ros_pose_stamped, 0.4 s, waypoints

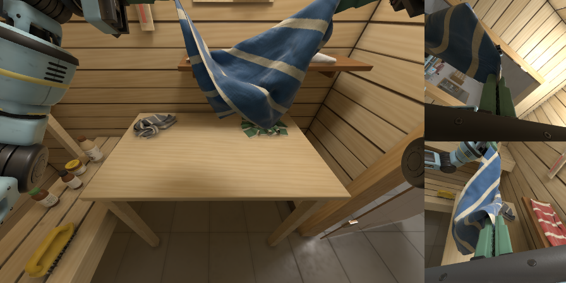R 538 -209 1280, 24 90 -36, 84 -2 53, 3. L 559 83 1296, 2 -100 1, 47 2 88, 2. Base. Head 0 42. Camera 215 0 1264, 74 0 -67, 0 -100 0
right_pose: {position: {x: 0.5378, y: -0.2093, z: 1.2802}, orientation: {x: -0.473, y: -0.674, z: -0.532, w: 0.194}}
right_gripper: {position: 0.0027}
left_pose: {position: {x: 0.5585, y: 0.0830, z: 1.2959}, orientation: {x: 0.681, y: 0.178, z: -0.163, w: 0.691}}
left_gripper: {position: 0.0019}
base: {forward: 0.0000, left: 0.0000, turn_left: 0.000}
head: {pan: -0.002, tilt: 0.732}

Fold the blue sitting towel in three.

right_pose: {position: {x: 0.5411, y: -0.2091, z: 1.2512}, orientation: {x: -0.479, y: -0.653, z: -0.528, w: 0.254}}
right_gripper: {position: 0.0000}
left_pose: {position: {x: 0.5549, y: 0.0881, z: 1.3208}, orientation: {x: 0.670, y: 0.295, z: -0.237, w: 0.639}}
left_gripper: {position: 0.0000}
base: {forward: 0.0001, left: 0.0000, turn_left: 0.000}
head: {pan: -0.004, tilt: 0.732}
